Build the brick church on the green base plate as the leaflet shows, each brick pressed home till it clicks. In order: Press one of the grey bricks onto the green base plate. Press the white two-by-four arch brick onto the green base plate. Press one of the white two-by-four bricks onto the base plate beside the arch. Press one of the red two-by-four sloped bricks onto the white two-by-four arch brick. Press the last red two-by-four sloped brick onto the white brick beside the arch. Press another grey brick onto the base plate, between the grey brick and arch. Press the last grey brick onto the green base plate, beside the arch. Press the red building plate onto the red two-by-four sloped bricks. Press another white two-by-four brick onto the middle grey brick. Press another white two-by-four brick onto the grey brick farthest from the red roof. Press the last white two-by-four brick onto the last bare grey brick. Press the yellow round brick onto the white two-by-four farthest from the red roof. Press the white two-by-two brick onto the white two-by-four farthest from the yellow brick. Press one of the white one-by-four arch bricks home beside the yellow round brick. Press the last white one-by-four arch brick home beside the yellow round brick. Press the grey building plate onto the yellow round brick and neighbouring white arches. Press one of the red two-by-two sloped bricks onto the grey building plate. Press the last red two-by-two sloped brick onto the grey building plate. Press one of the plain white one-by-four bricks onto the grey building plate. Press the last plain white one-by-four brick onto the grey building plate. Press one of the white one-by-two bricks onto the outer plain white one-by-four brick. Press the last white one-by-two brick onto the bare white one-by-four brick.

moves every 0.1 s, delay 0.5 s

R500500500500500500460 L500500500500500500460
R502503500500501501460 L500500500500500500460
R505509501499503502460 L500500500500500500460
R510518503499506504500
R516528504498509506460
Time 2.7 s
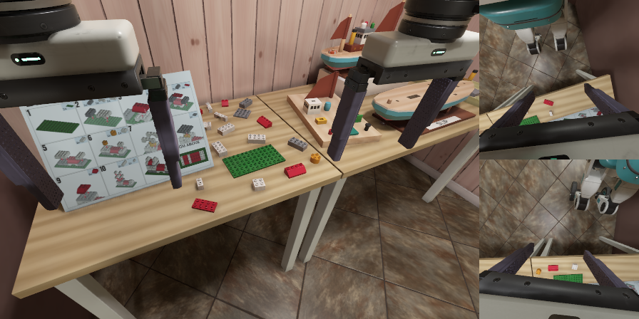C541 R553564324500600500403500477128e609497274 L461558296500600500403500477128e396502260 E487541

R521537505497512508460 L500500500500500500471
R523542505496514510460
R524545504496514510460
R524546503496515509470
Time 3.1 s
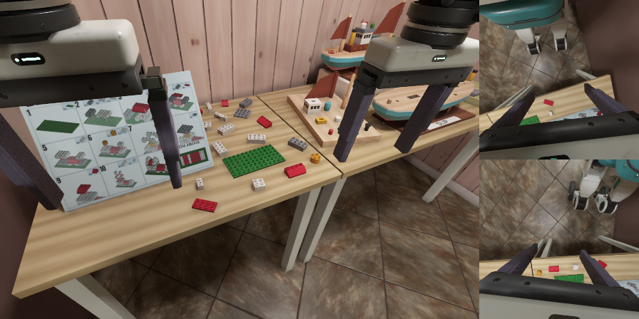C541 R556569325497600499402497482088e612500273 L461558296501600500403501477109e396502260 E487541

R522546501496516509500
R521545499496515509500
R519545497496515508500
R517546495496516507500
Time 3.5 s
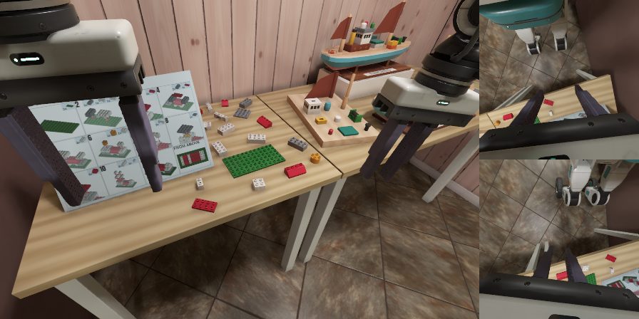C541 R566587327482598495402482503009e623517270 L461558296501600500403501477080e396502260 E487541

R516546492496516507500e505561474
R515545491496516507500e500554473
R515544490496516506500
R513543490497516505500
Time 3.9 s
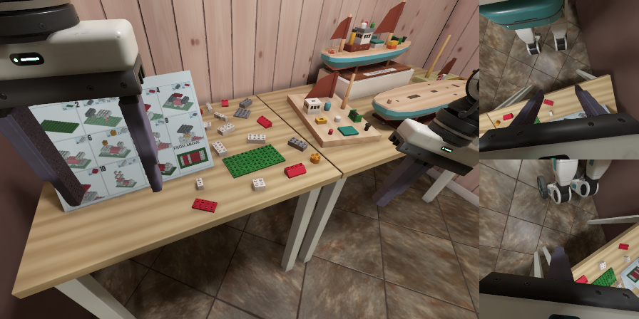C541 R575607326466594495409469528000e631538262 L461558296501600500403501477080e396502260 E487541

R512542490497516505500
R510541488497516505500
R510540488498516505500
R509539488498516504500
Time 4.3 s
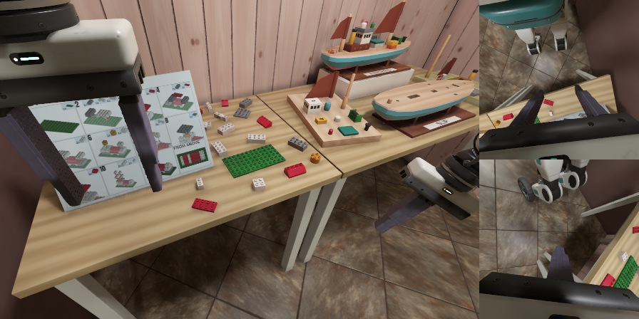C541 R582627322455589499423462551000e631562251 L461557296501600500403501477080e396502260 E487541

R509538488497516504500
R508538487497516504500
R507537487498516503500
R507536487498516502500
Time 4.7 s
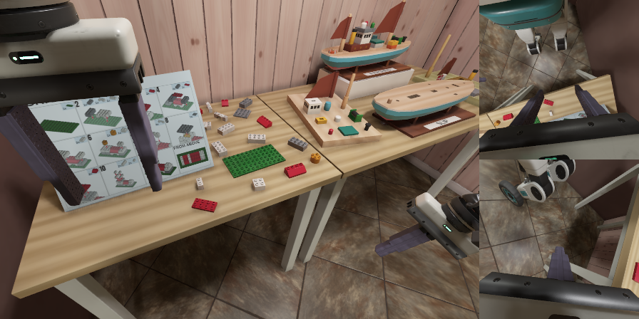C541 R586646317448585507442459570000e628575239 L461557296501600500403501477080e396502260 E487541

R507534488498516503500
R507534488498516503500
R507534487498516502500
R507533487498516501500
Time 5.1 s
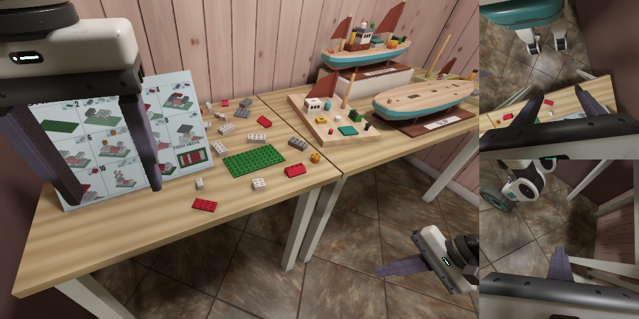C541 R590663312446582517464459584000e623583229 L461557296501600500403501477080e396502260 E487541

R507532487498516501500
R506531487498516501500
R506531488498516501500
R507531488498516501500
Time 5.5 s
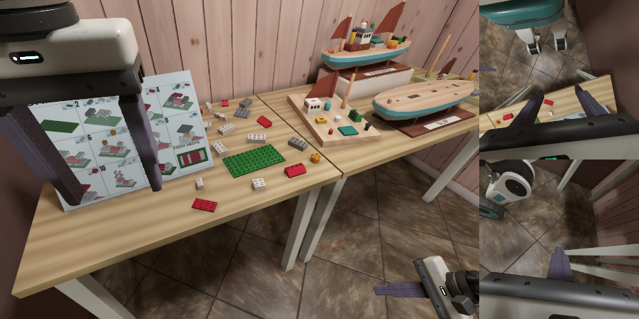C541 R593679306448581528487461591000e617590221 L461557296501600500403501477080e396502260 E487541

R507530487497516500500
R506529487497516500500
R506529487498516500500
R507529486498516500500
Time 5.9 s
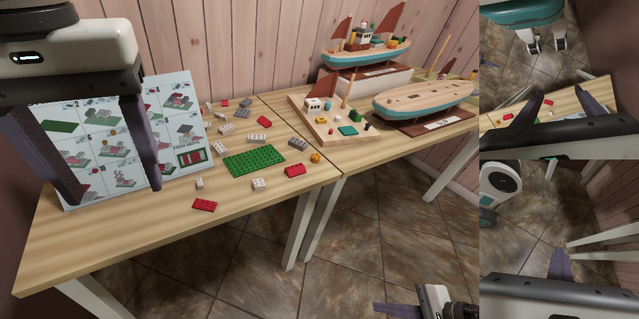C541 R596693300454581538511463592000e610596216 L461557296501600500403501477080e396502260 E487541

R507528485497516499500e479512495
R506527485497516499500e479511496
R506527484497516499500
R506527484497516498500
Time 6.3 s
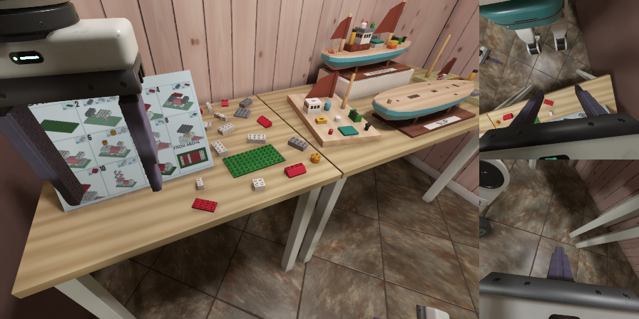C541 R599706294464582545534467588000e602601212 L461557296501600500403501477080e396502260 E487541

R505527483496516498500
R505526482496516499500
R504525482496516498500
R504525480496516498500
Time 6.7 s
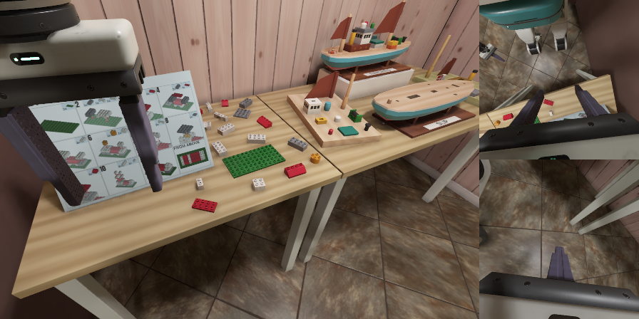C541 R601718288474584548553470580000e595605211 L461557296501600500403501477080e396502260 E487541

R502524480495516498500
R501524479495516498500
R499523479495516498500
R498522477494516498500
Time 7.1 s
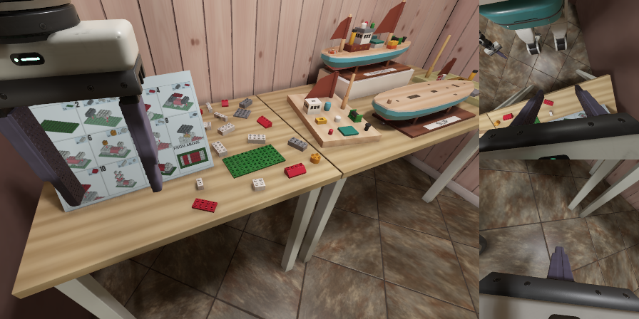C541 R603731280490587548572473564000e586610212 L461558296501600500403501477080e396502260 E487541

R497521476494516498500
R496520476494515497500
R496519477494514497500
R496517480494514498500
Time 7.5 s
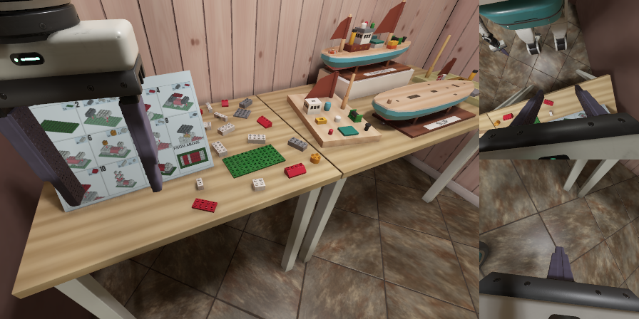C541 R604741270504591542585475546000e579614215 L461558296501600500403501477080e396502260 E487541

R495513484495511499500e496504515
R497509489497506499500e503502512
R501505494498503498500e505501508
Re503500504
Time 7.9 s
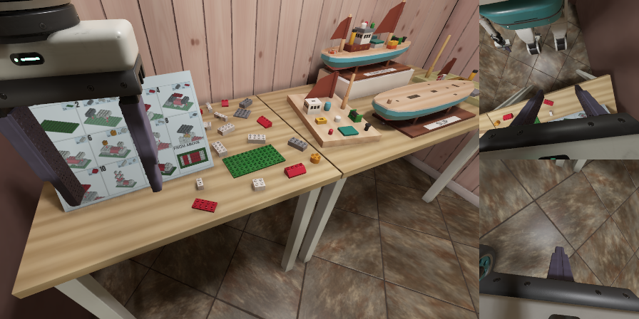C541 R602750260516593532593475527000e574616220 L461558296501600500403501477080e396502260 E487541

hold
hold
hold
Le500507505
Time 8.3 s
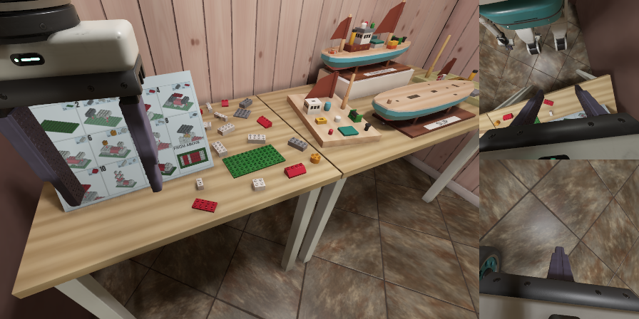C541 R601754255521594525595474517000e574617224 L461558296501600500403500477080e396502260 E487541

Le498517512
Le499524516
Le500526517
Le502526516
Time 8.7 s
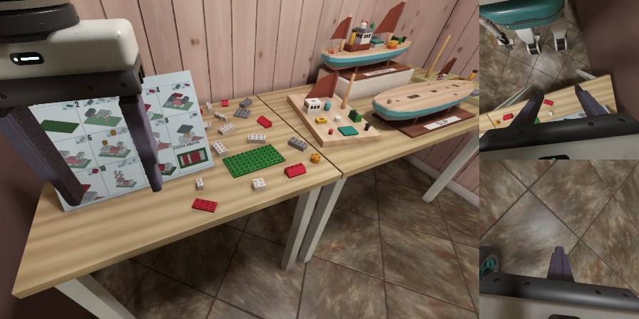C541 R601754255522594525595474517000e574617225 L461557296501600500403501477080e396502260 E487541

Le504526516
Le506527516
Le507522513
hold
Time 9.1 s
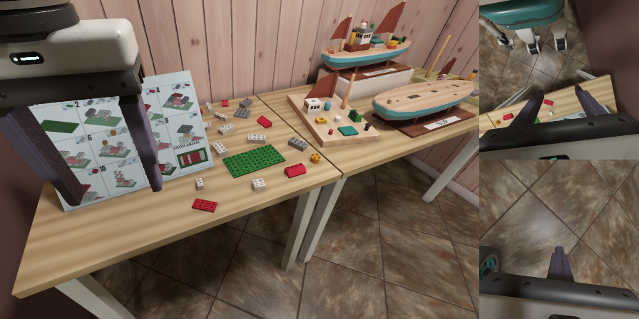C541 R601754255522594525595474517000e574617225 L461557296501600500403501477080e395512266 E487541

hold
hold
L501503499500498500500
L501506497500495500500e497496496
